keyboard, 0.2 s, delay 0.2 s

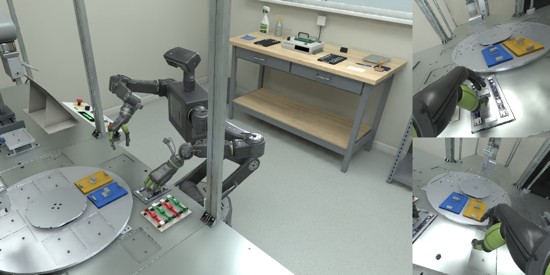R -385 830 1296, 15 93 -33, -77 -11 -63, 33, tips 15 15 125, 15 82 126, 6 44 74, -10 40 66, -21 39 59. L -222 929 1122, -36 92 15, 65 14 74, 23, tips 15 -28 124, 24 -66 125, 7 -66 125, -10 -42 57, -22 -40 52. Base. Camera 939, 1 52 86, 100 -2 0

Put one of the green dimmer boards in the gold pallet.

R> x23 thumb 1 9 -3 index 2 -10 -3 middle 0 0 -2 ring 0 0 -1 little 1 0 -2 L> d5 r23 w3 l1 z2 ring 0 0 5 little 0 0 1
